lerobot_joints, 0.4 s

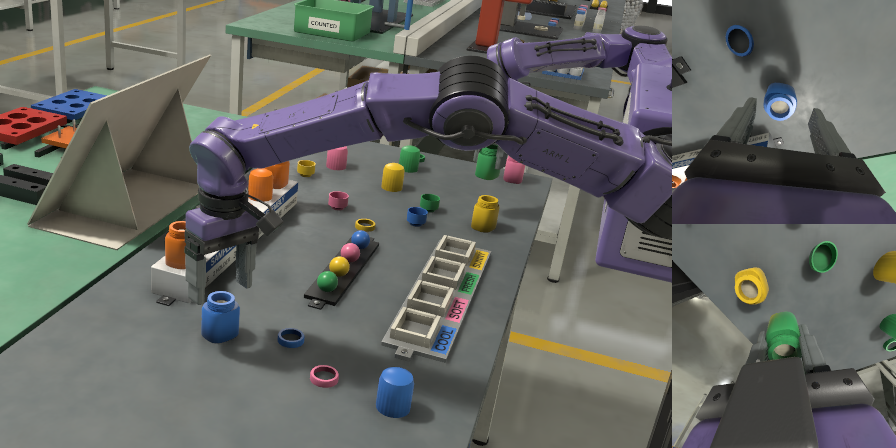R joints 150 83 31 135 -53 -105 11, 363 -305 124, 1 -1 -100, 94 -34 1, 41. L joints 117 23 15 55 -5 -77 -8, 635 379 89, 0 0 -100, 46 89 0, 74. Torso joints 705. Base. Camera 176 1299 682, 27 -86 -42, -94 -34 9
{"right_j1.pos": 149.8, "right_j2.pos": 83.3, "right_j3.pos": 31.3, "right_j4.pos": 135.0, "right_j5.pos": -52.8, "right_j6.pos": -105.0, "right_j7.pos": 11.4, "right_grip.pos": 44, "left_j1.pos": 117.0, "left_j2.pos": 23.1, "left_j3.pos": 14.7, "left_j4.pos": 54.9, "left_j5.pos": -4.8, "left_j6.pos": -76.5, "left_j7.pos": -7.9, "left_grip.pos": 79, "t1.pos": 705.1, "forward.pos": 0.0, "left.pos": 0.0, "turn_left.pos": 0.0}

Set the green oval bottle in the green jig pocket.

{"right_j1.pos": 136.7, "right_j2.pos": 52.0, "right_j3.pos": 44.9, "right_j4.pos": 134.1, "right_j5.pos": -50.3, "right_j6.pos": -80.9, "right_j7.pos": 14.0, "right_grip.pos": 37, "left_j1.pos": 116.9, "left_j2.pos": 23.2, "left_j3.pos": 14.7, "left_j4.pos": 54.9, "left_j5.pos": -4.8, "left_j6.pos": -76.5, "left_j7.pos": -7.9, "left_grip.pos": 79, "t1.pos": 705.5, "forward.pos": -0.2, "left.pos": 0.0, "turn_left.pos": 0.0}
